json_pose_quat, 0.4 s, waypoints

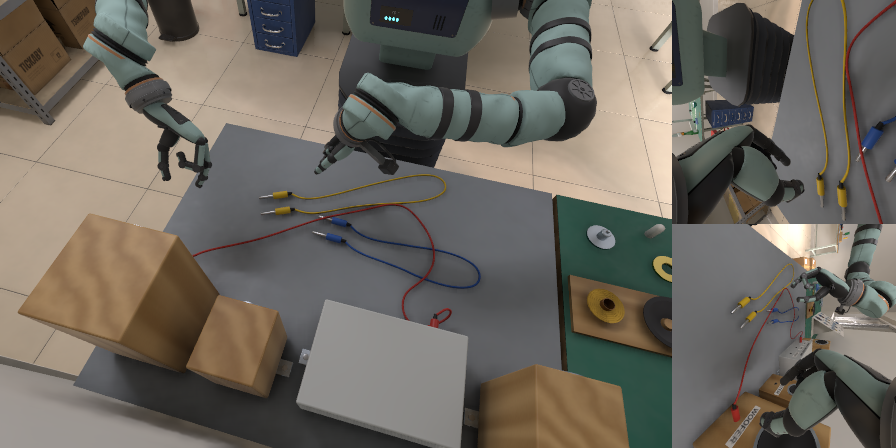R 592 -315 155, 66 -2 -75, -6 99 -9, 26, tips 12 13 104, 12 65 105, 5 37 62. L 472 -112 109, 33 -55 -77, 92 -1 39, 13, tips 13 -22 104, 13 -57 106, 5 -37 62. Base. Camera 897 -2 635, -50 -9 -86, -23 97 3
{"right": {"position": [0.592, -0.315, 0.155], "rotation": [0.353, -0.046, 0.934, -0.029], "gripper": 0.026, "thumb": [0.012, 0.013, 0.104], "index": [0.012, 0.065, 0.105], "middle": [0.005, 0.037, 0.062]}, "left": {"position": [0.472, -0.112, 0.109], "rotation": [0.332, 0.708, 0.621, -0.061], "gripper": 0.013, "thumb": [0.013, -0.022, 0.104], "index": [0.013, -0.057, 0.106], "middle": [0.005, -0.037, 0.062]}, "base": [0.000, 0.000, 0.000]}

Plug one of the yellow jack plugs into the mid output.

{"right": {"gripper": 0.025, "index": [0.013, 0.066, 0.105]}, "left": {"position": [0.478, -0.171, 0.055], "rotation": [0.324, 0.535, 0.758, -0.184], "index": [0.012, -0.057, 0.105]}, "base": [0.000, 0.000, 0.001]}
